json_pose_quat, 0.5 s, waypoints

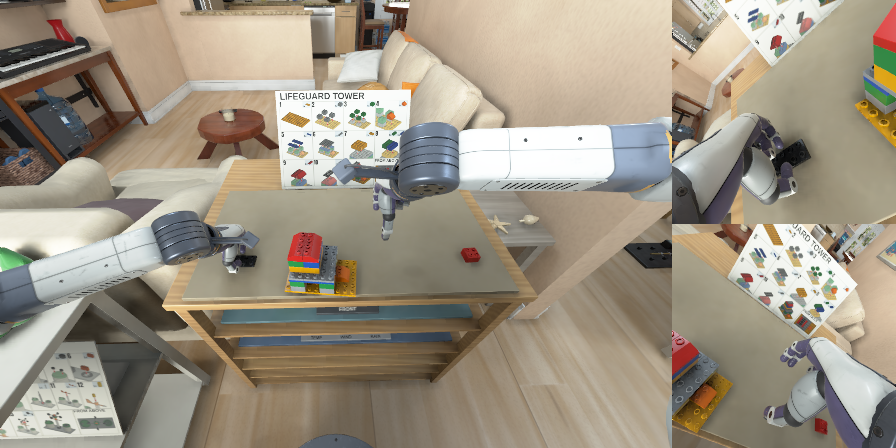R 505 -97 164, 0 0 -100, 100 0 0, 71, tips 16 4 124, 24 90 125, 6 90 125, -10 40 66, -21 39 59. L 508 235 21, 0 0 -100, -100 1 0, 13, tips 17 -27 107, 17 -66 107, 6 -43 74, -10 -40 66, -21 -39 60. Base. Head 0 45. Camera 131 0 521, 71 0 -71, 0 -100 0
{"right": {"position": [0.505, -0.097, 0.164], "rotation": [0.001, -0.708, -0.706, 0.000], "gripper": 0.071, "thumb": [0.016, 0.004, 0.124], "index": [0.024, 0.090, 0.125], "middle": [0.006, 0.090, 0.125], "ring": [-0.010, 0.040, 0.066], "little": [-0.021, 0.039, 0.059]}, "left": {"position": [0.508, 0.235, 0.021], "rotation": [0.001, 0.705, -0.709, -0.001], "gripper": 0.013, "thumb": [0.017, -0.027, 0.107], "index": [0.017, -0.066, 0.107], "middle": [0.006, -0.043, 0.074], "ring": [-0.010, -0.040, 0.066], "little": [-0.021, -0.039, 0.060]}, "base": [0.000, 0.000, 0.000], "head": [0.001, 0.785]}

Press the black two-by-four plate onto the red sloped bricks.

{"right": {"rotation": [0.001, -0.709, -0.705, 0.001], "thumb": [0.015, 0.004, 0.124]}, "left": {"position": [0.508, 0.235, 0.016], "rotation": [0.001, 0.705, -0.709, 0.000], "gripper": 0.009, "thumb": [0.017, -0.032, 0.107], "index": [0.018, -0.061, 0.107], "middle": [0.006, -0.043, 0.073]}}
